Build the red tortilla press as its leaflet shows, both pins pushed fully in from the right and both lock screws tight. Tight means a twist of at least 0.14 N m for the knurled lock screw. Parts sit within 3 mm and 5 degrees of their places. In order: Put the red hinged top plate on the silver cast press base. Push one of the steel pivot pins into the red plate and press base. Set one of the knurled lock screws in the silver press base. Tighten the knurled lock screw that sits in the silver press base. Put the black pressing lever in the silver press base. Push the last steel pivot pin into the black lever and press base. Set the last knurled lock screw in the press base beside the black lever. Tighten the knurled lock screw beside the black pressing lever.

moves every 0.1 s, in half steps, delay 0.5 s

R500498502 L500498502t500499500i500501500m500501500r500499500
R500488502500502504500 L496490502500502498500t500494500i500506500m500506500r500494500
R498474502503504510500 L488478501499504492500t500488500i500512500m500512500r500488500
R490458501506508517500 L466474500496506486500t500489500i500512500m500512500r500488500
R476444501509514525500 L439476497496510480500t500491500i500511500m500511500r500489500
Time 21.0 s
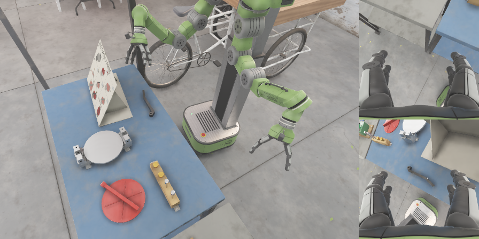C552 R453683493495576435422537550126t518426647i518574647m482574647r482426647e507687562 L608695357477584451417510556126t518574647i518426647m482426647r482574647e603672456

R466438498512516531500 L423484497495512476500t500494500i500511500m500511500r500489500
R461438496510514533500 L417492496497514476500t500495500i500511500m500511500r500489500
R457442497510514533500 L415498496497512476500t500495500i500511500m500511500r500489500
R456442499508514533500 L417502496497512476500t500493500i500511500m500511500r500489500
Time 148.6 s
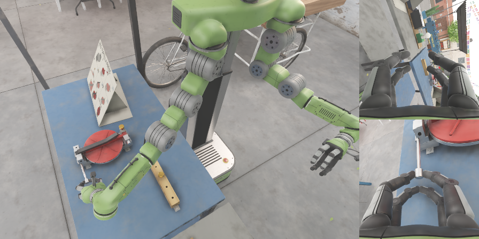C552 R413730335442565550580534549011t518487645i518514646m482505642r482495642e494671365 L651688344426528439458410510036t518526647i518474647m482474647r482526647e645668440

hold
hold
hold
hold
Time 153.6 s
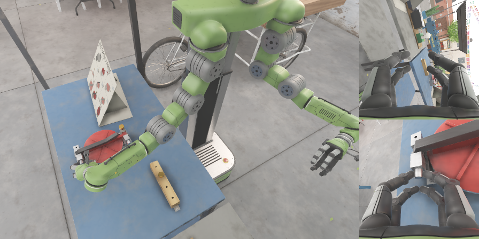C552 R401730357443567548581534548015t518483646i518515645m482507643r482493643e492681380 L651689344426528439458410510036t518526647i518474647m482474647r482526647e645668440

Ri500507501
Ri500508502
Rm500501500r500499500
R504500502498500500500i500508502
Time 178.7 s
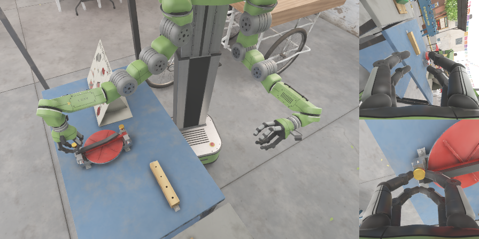C552 R390716374501600492599500516018t518484645i518518646m482505641r482495641e449662429 L599688374413528460462410521036t518526647i518474647m482474647r482526647e619668468

R496496517500616500500
R498496518500618500500
R502496520500618500500
R506496519500618500500
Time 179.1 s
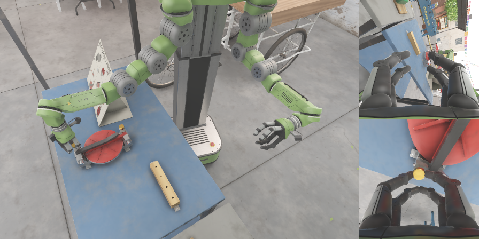C552 R387716375495600494582500442018t518483646i518517646m482505641r482495641e448663429 L599688374413528460462410521036t518526647i518474647m482474647r482526647e619668468

R510496517498618500500
R514496516498618500500
R516496512500610498500t501521490i500470485m500481489r500519489
R511496507500570498500t500507497i500489496m500493497r500507497
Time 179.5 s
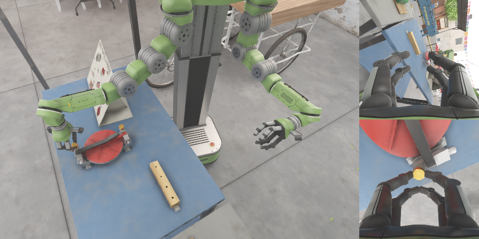C552 R385716379492600500495500400018t518483646i518517645m482505641r482495641e448663429 L599688374413528460462410521036t518526647i518474647m482474647r482526647e619668468

Rt500499500i500501500m500501500r500499500
R502496502500504500500t500499500
Rt500499500i500502500m500501500r500499500
Rt500499500i500502500m500502500r500498500
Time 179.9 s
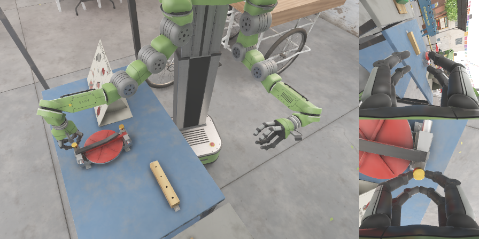C552 R387716382495600506420499440018t518483646i518517646m482505641r482495641e449664429 L599688374413528460462410521036t518526647i518474647m482474647r482526647e619668468

Rt500495500i500505500m500508501r500492501
Rt501494500m500512503r500488503
Rt501496500i500504500m500513503r500487503
R503500506t501500500m500510503r500490503
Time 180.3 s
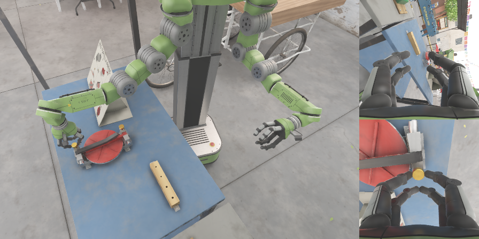C552 R388716382497600507409500458023t518480646i518519646m482507642r482493642e448663428 L599688374413528460462410521036t518526647i518474647m482474647r482526647e619668468

R503500506t500501500m500506502r500494502
Rm500504501r500496501
Rm500502501r500498501
hold
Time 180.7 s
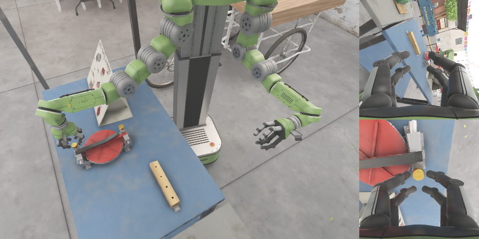C552 R388716382497600507409500458031t518476646i518523646m482514643r482486643e448663428 L599688374413528460462410521036t518526647i518474647m482474647r482526647e619668468

hold
R496498498500452500500
R491498493500402500500
R491498489500384500500
R492498487498382500500
R496496486498382500500
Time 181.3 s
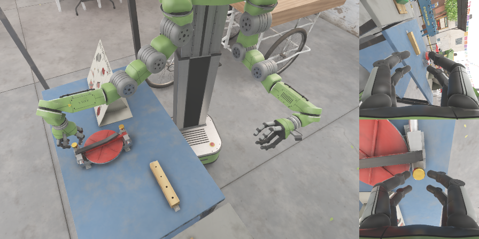C552 R388716383497600507409500458034t518475646i518525646m482525646r482475646e448663429 L599688374413528460462410521036t518526647i518474647m482474647r482526647e619668468

R500496486500384500500
R506498485500384500500
R508496485500382500500
R513498488500384500500
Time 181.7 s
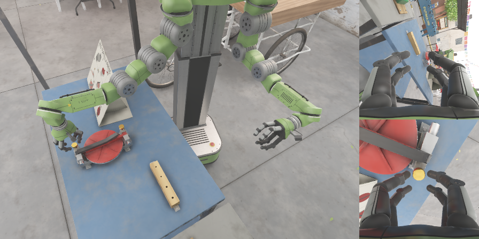C552 R386716381494600505438500421034t518475646i518525646m482525647r482475647e448663429 L599688374413528460462410521036t518526647i518474647m482474647r482526647e619668468

R515496490498384500500
R518498496500384500500
R518496498500382502500
R520498502500382500500
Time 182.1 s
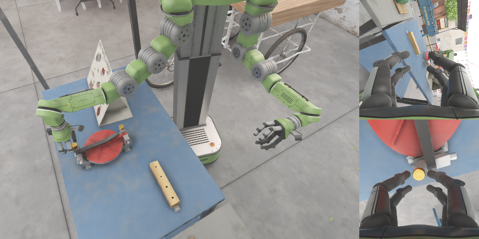C552 R385716377493600498533500406034t518475646i518525646m482525647r482475647e448662429 L599688374413528460462410521036t518526647i518474647m482474647r482526647e619668468

R519498506500382500500
R517496510500384500500
R516498512500384500500
R514498516500382500500e500494500
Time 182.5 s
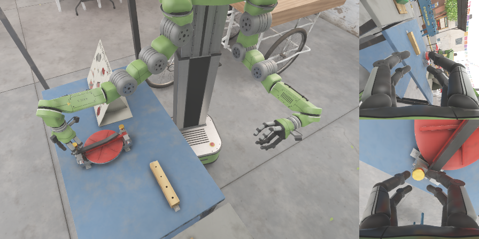C552 R388716374498600494594500466034t518475646i518525646m482525647r482475647e448661429 L599688374413528460462410521036t518526647i518474647m482474647r482526647e619668468

R510496519500382500500e500496498
R506498519500382500500
R502498520500382500500
R500498520500384500500
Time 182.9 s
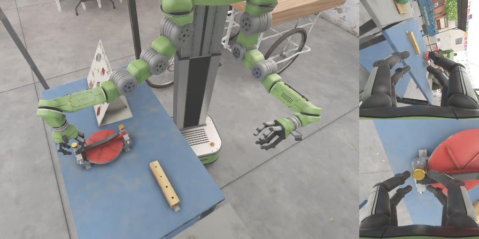C552 R392716374503600494591500543034t518475646i518525646m482525647r482475647e449660429 L599688374413528460462410521036t518526647i518474647m482474647r482526647e619668468

R496496519500384500500t500502500i500498500m500497500r500503500
R492496517500384500500t500508500i500493500m500492500r500509500
R490498515500390500500t500511500i500489500m500489500r500511500
R495498509500432500500t500502500i500496500m500496499r500505499
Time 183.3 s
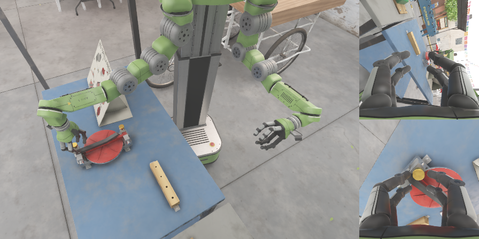C552 R394716378506600499513500599034t518475646i518525646m482525647r482475647e449659429 L599688374413528460462410521036t518526647i518474647m482474647r482526647e619668468

R498498504500476500500t500510495i500485494m500484493r500516493
Rt500521489i500470484m500472484r500528484
Rt500527486i500463478m500467480r500533480
Ri500464479m500476485r500524485
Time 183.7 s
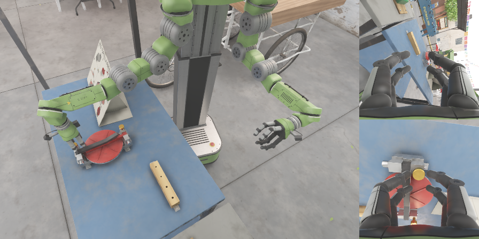C552 R393716382505600505431500573029t518478646i518522646m482522647r482478647e449655429 L599688374413528460462410521036t518526647i518474647m482474647r482526647e619668468

Rt500527486i500463479m500475485r500525485
R502494502
hold
R502494500
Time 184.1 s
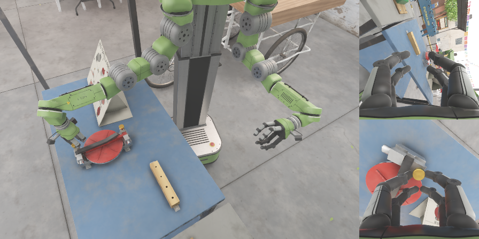C552 R392716383503600506412500548019t519482646i518518646m482506641r482495641e449653429 L599688374413528460462410521036t518526647i518474647m482474647r482526647e619668468

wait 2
R508494497500550502500
R513494492500598500500
R513494488498616500500
R508494485498618500500
R506494485498618500500t500526487i500462478r500525484
R502494484498618500500
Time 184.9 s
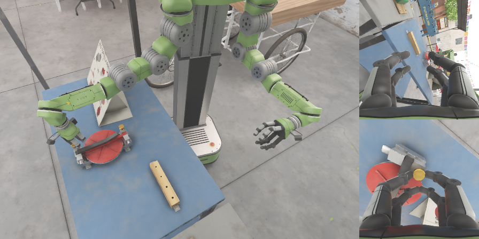C552 R392716383504600506413500549018t518483645i518517645m482505641r482495641e449653429 L599688374413528460462410521036t518526647i518474647m482474647r482526647e619668468

R498494484500616500500
R494494487500616502500
R493496489498618502500
R489494491498618500500
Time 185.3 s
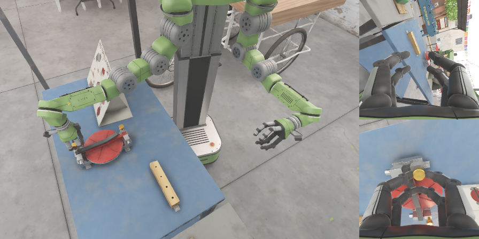C552 R394716380507600502475500597018t518483645i518518645m482505641r482495641e449657429 L599688374413528460462410521036t518526647i518474647m482474647r482526647e619668468

R487494493500618500500
R486496498500618500500
R486496502500616502500
R487494506500616502500
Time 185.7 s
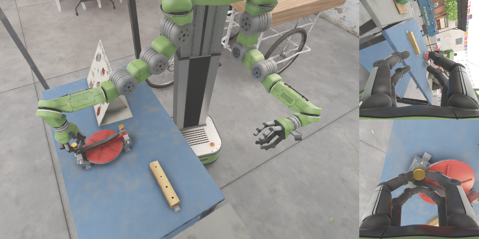C552 R393716376506600496559500580018t518484645i518518646m482505641r482495641e449660429 L599688374413528460462410521036t518526647i518474647m482474647r482526647e619668468

R487494510498618500500
R489496511498618500500
R492496515500616500500
R494496517500616500500
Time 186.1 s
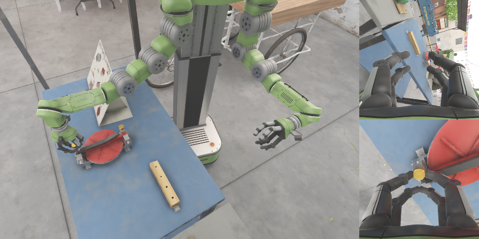C552 R390716374500600493600500504018t518483645i518517645m482505641r482495641e448662429 L599688374413528460462410521036t518526647i518474647m482474647r482526647e619668468

R498496518500618500500
R502496518500618500500
R506496517500620500500
R510496517500618500500
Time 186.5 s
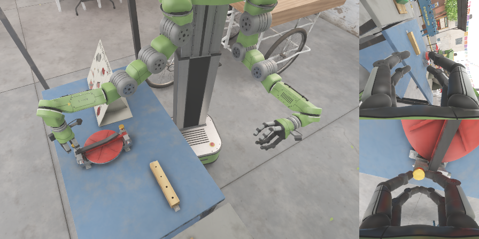C552 R386716375494600495566500425018t518483646i518517645m482505641r482495641e448663429 L599688374413528460462410521036t518526647i518474647m482474647r482526647e619668468

R514496514498618500500
R516496512498610500500t500521491i500471485m500480489r500519489
R511496507500570500500t500507497i500489496m500493497r500507497
Rt500499500i500501500m500501500r500499500
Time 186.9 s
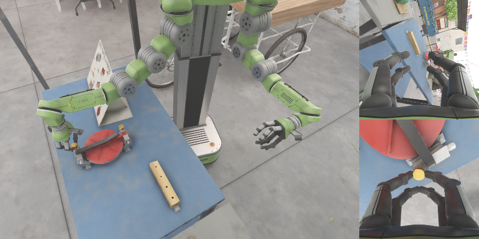C552 R385716379492600501484500401018t518483646i518517645m482505641r482495641e448663428 L599688374413528460462410521036t518526647i518474647m482474647r482526647e619668468

R504496502500504500500t500499500
Rt500499500i500502500m500501500r500499500
Rt500499500i500502500m500501500r500499500
Rt501495500i500505500m500508501r500492501
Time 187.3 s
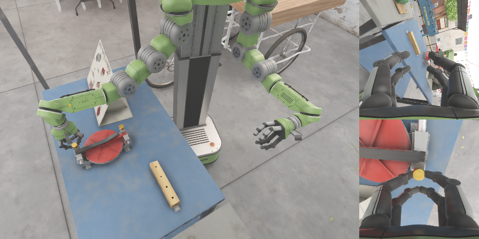C552 R387716382496600506414499449018t518483646i518517645m482505641r482495642e448664429 L599688374413528460462410521036t518526647i518474647m482474647r482526647e619668468

Rt501494500i500506500m500513503r500487503
Rt500497500i500504500m500513503r500486503
R501500506m500510503r500490503
Ri500501501m500506502r500494502
